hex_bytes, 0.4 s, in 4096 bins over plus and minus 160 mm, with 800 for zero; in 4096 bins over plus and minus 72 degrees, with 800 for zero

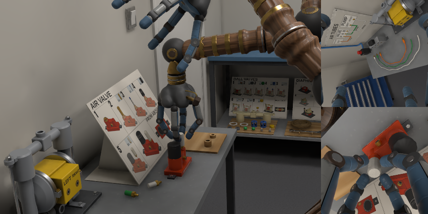R 24 597 1458, 0 100 1, -97 0 25, 37, tips 0 -28 179, 28 0 179, 0 28 179, -28 0 178. L -39 198 1127, -75 61 -24, 3 40 92, 195, tips 0 110 179, 110 0 179, 0 -110 179, -110 0 179. Camera 705, -2 32 95, 100 7 0

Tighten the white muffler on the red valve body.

8007FD7FB80080533ED05800800800800800800800800800800800800800800800800800800000800800800800800800800800800800800800
